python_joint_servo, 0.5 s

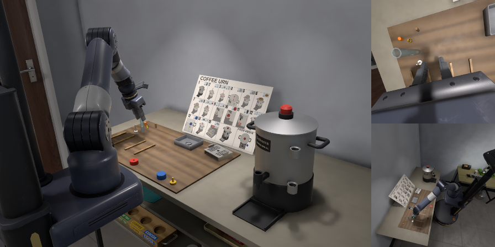R joints -45 61 60 -17 47 52, 537 413 892, 32 1 -95, 5 -100 1, 30. Torso joints 541. Base. Camera -342 -832 1460, 64 67 -38, 71 -70 -6
arm.servo_j([-0.790, 1.056, 1.047, -0.302, 0.825, 0.916])
arm.gripper.move(0.030)
torso.move(0.541)
base.move(0.000, 0.000, 0.000)

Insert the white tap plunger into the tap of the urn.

arm.servo_j([-0.869, 1.201, 0.823, -0.342, 0.915, 1.055])
